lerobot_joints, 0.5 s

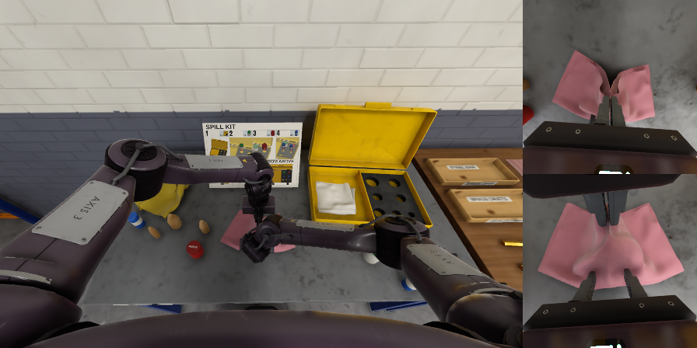R joints 44 16 -94 85 -46 -59 136, 398 14 33, 37 0 -93, 0 -100 0, 50. L joints 77 4 -116 66 -60 -1 -25, 478 8 87, -2 0 -100, 0 -100 0, 3. Torso joints 943. Base. Head 0 52. Camera 132 0 797, 62 0 -79, 0 -100 0
{"right_j1.pos": 44.5, "right_j2.pos": 15.9, "right_j3.pos": -94.2, "right_j4.pos": 84.7, "right_j5.pos": -45.7, "right_j6.pos": -59.2, "right_j7.pos": 135.5, "right_grip.pos": 46, "left_j1.pos": 76.6, "left_j2.pos": 3.8, "left_j3.pos": -116.0, "left_j4.pos": 65.8, "left_j5.pos": -60.5, "left_j6.pos": -0.7, "left_j7.pos": -25.3, "left_grip.pos": 2, "t1.pos": 942.6, "forward.pos": 0.0, "left.pos": 0.0, "turn_left.pos": 0.0, "pan.pos": 0.0, "tilt.pos": 51.5}

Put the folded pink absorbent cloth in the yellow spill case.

{"right_j1.pos": 44.8, "right_j2.pos": 14.8, "right_j3.pos": -97.2, "right_j4.pos": 81.5, "right_j5.pos": -41.2, "right_j6.pos": -57.0, "right_j7.pos": 133.5, "right_grip.pos": 46, "left_j1.pos": 75.8, "left_j2.pos": 3.5, "left_j3.pos": -116.3, "left_j4.pos": 64.9, "left_j5.pos": -59.9, "left_j6.pos": -0.9, "left_j7.pos": -25.6, "left_grip.pos": 0, "t1.pos": 942.5, "forward.pos": 0.1, "left.pos": 0.0, "turn_left.pos": 0.0, "pan.pos": 0.0, "tilt.pos": 51.5}
